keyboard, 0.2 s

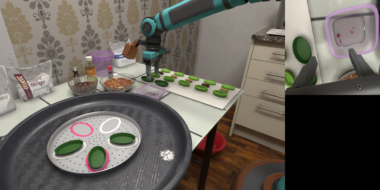R 45 351 882, 0 100 -1, -54 -1 -84, 66. Camera 449, -1 46 89, 100 2 0

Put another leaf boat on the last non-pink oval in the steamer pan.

> d26 f7 w36 e6
